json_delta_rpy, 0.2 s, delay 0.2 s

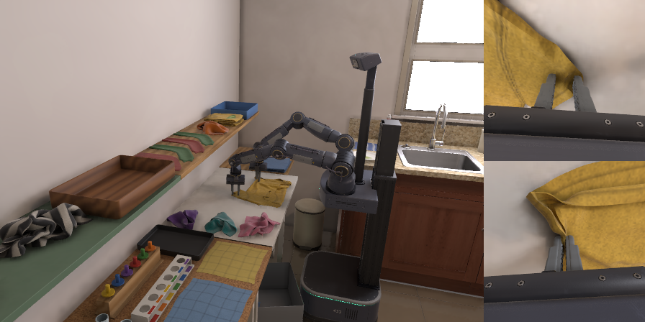R 598 -142 767, 0 0 -100, -100 -1 0, 4. L 681 89 755, 3 -10 -99, 97 26 0, 25. Base. Camera 70 2009 1670, 27 -90 -33, -96 -29 1

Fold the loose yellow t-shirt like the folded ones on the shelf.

{"right": {"grip": 0.05}, "left": {"rotation": {"roll": 0.0, "pitch": 0.1, "yaw": 0.2}, "grip": 0.13}}
